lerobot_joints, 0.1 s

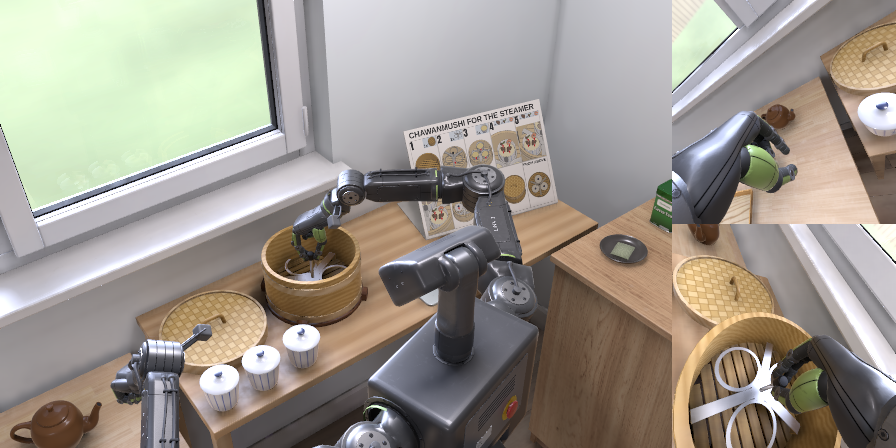R joints 109 52 -106 91 95 -52 12, 571 -229 127, -1 1 -100, 88 47 0, 8, tips 15 34 125, 24 57 126, 7 58 125, -10 43 56, -22 42 51. L joints 115 75 -93 115 81 -77 41, 460 329 191, 0 0 -100, -100 1 0, 7, tips 15 -31 124, 15 -62 126, 7 -44 74, -10 -40 66, -21 -39 59. Torso joints 309. Base. Camera -427 759 1263, 54 -59 -60, -76 -65 -5
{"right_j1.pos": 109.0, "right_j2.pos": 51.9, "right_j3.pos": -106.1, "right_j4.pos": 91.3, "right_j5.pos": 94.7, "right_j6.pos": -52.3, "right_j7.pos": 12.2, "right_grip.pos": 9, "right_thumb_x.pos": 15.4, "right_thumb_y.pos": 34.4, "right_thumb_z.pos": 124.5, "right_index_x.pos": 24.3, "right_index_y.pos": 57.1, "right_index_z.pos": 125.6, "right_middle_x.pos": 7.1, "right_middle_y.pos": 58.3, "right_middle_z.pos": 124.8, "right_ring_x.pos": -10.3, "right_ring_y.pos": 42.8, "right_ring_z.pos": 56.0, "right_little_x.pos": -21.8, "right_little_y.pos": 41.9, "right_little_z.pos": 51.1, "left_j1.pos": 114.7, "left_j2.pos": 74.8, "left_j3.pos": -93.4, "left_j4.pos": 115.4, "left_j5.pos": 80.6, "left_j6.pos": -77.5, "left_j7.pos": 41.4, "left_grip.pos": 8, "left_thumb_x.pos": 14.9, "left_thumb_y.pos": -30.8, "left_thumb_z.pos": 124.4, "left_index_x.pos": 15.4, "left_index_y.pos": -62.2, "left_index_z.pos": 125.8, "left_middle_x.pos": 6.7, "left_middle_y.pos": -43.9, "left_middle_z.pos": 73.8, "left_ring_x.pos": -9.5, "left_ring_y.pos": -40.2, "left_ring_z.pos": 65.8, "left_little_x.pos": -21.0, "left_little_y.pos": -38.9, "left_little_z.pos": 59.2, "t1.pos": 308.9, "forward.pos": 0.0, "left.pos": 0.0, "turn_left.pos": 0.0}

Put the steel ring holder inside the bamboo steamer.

{"right_j1.pos": 109.2, "right_j2.pos": 51.9, "right_j3.pos": -105.9, "right_j4.pos": 91.3, "right_j5.pos": 94.9, "right_j6.pos": -52.7, "right_j7.pos": 12.2, "right_grip.pos": 0, "right_thumb_x.pos": 19.4, "right_thumb_y.pos": 57.4, "right_thumb_z.pos": 115.5, "right_index_x.pos": 20.9, "right_index_y.pos": 43.5, "right_index_z.pos": 119.7, "right_middle_x.pos": 6.1, "right_middle_y.pos": 47.4, "right_middle_z.pos": 119.2, "right_ring_x.pos": -10.7, "right_ring_y.pos": 42.3, "right_ring_z.pos": 56.4, "right_little_x.pos": -21.2, "right_little_y.pos": 41.0, "right_little_z.pos": 51.8, "left_j1.pos": 114.7, "left_j2.pos": 74.8, "left_j3.pos": -93.4, "left_j4.pos": 115.4, "left_j5.pos": 80.6, "left_j6.pos": -77.5, "left_j7.pos": 41.4, "left_grip.pos": 7, "left_thumb_x.pos": 14.8, "left_thumb_y.pos": -30.6, "left_thumb_z.pos": 124.4, "left_index_x.pos": 14.6, "left_index_y.pos": -62.4, "left_index_z.pos": 125.1, "left_middle_x.pos": 6.7, "left_middle_y.pos": -43.9, "left_middle_z.pos": 73.8, "left_ring_x.pos": -9.5, "left_ring_y.pos": -40.3, "left_ring_z.pos": 65.2, "left_little_x.pos": -21.6, "left_little_y.pos": -38.9, "left_little_z.pos": 59.3, "t1.pos": 308.9, "forward.pos": 0.0, "left.pos": -0.1, "turn_left.pos": 0.0}
